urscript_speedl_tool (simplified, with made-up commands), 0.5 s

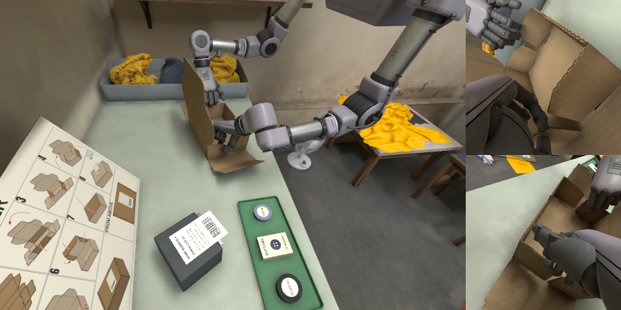R -74 490 836, -9 97 22, 37 24 -90, 0, tips 64 95 80, 24 80 105, 5 83 110, -14 78 106, -33 69 91. L -12 522 560, -40 89 -21, 47 0 -88, 0, tips 16 -36 108, 21 -49 109, 5 -45 63, -12 -43 56, -28 -41 51. Base. Camera 566, 5 70 71, 100 -7 0

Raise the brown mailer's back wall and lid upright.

right: speedl(in_tool([-0.026, 0.008, 0.033, 0.00, 0.00, 0.00]), a=5)
right: rq_move(255)
right: set_thumb([0.000, 0.000, 0.000])
right: set_index([0.000, 0.000, 0.000])
right: set_middle([0.000, 0.002, 0.002])
right: set_ring([0.000, 0.000, 0.000])
right: set_little([0.000, 0.000, 0.000])
left: speedl(in_tool([0.000, 0.000, 0.000, 0.00, 0.00, 0.00]), a=5)
left: rq_move(255)
left: set_thumb([0.000, 0.000, 0.000])
left: set_index([0.000, 0.000, 0.000])
left: set_middle([0.000, 0.000, 0.000])
left: set_ring([0.000, 0.000, 0.000])
left: set_little([0.000, 0.000, 0.000])
set_base([0.000, 0.000, 0.000])
